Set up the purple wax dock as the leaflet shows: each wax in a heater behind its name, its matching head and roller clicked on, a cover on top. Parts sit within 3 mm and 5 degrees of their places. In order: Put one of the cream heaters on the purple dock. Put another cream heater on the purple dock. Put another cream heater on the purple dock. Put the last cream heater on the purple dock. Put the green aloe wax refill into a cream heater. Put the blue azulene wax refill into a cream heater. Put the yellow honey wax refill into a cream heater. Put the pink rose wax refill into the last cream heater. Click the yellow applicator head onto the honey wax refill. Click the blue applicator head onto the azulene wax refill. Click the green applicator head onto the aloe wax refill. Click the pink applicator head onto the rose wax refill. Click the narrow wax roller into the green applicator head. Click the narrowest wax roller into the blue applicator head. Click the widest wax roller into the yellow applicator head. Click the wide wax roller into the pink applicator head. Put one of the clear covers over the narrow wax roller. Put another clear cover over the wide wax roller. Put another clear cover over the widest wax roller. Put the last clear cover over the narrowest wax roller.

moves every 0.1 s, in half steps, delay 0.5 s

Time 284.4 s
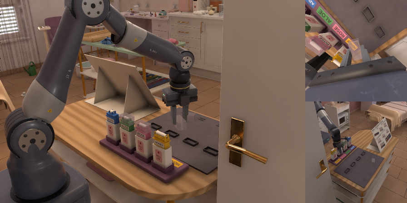C521 R515617494497600509593500537029e455510456

R476510475500482500500
R488508488500492500500
hold
hold
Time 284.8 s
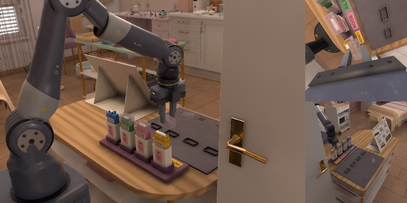C521 R505612484494600507579500561029e445504450

hold
hold
hold
hold
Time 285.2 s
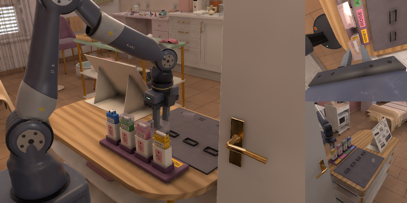C521 R501613481494600507574500567029e443504448

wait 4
R502508498500498500500
R501516496
R501520496
R500520498
R500520500
R500518500
R500520498
R500518498
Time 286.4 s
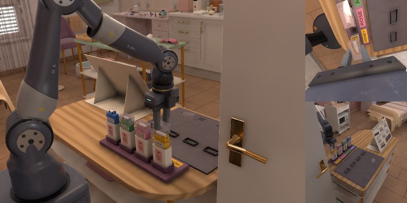C521 R502615481494600507573500568029e445504449

R498510498
hold
R500502500
R500502500
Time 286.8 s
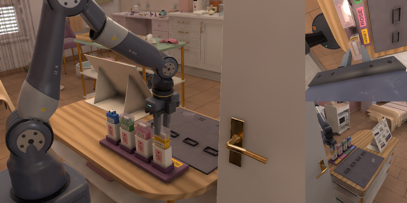C521 R502620481494600507573500568029e448506450

hold
R498502500500500500515
hold
hold
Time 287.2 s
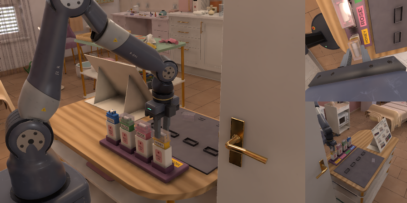C521 R502622481494600507574500568029e448506450

R500500498
R500496498
R500476502
R504458510500504500530
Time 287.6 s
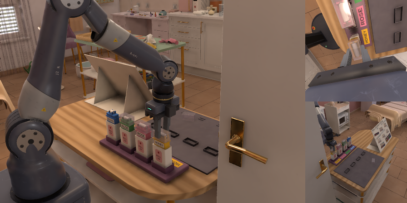C521 R502622481494600507574500568037e448506451

R512460541502514502500
R521474572505524503500
R528492587505528505500
R528504589507528505500
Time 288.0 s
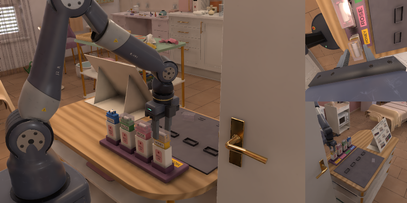C521 R502621481493600507574500568044e447505450

R528516589507530503500
R528526585506530501500
R528532585508528501500
R528532585509528503500
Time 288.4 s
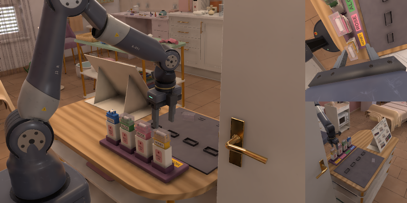C521 R504614490493599509580500560063e447506452

R528532587509528503500
R528532585508528501500
R528532587508530499500
R530530586508528499500
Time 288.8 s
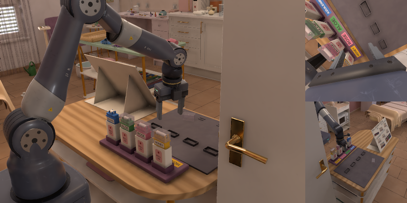C521 R511619512494599515592500538074e457515464

R529530582508528501500
R529530582508528501500
R530532584508528499500
R530530584508530497500
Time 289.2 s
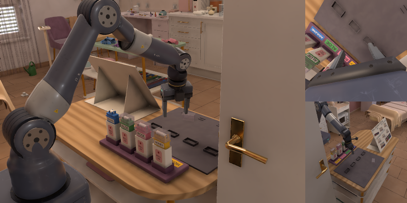C521 R518626531496598522599500517074e464525475

R530530584508530497500
R529530582508528499500
R531530582508528499500
R531530580506528497500
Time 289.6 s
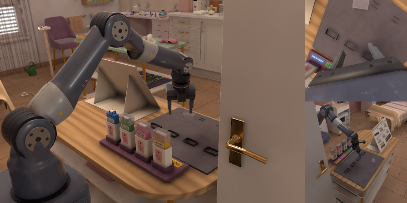C521 R524633550501596527600501496074e469537485

R524524565506522497500
R517518546506516497500
R510508523
hold
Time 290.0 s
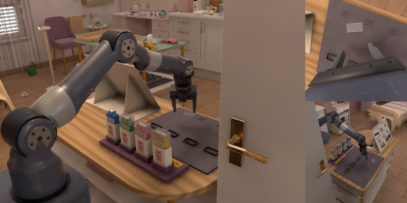C521 R531641569508595530596501474074e472554496

hold
hold
hold
hold
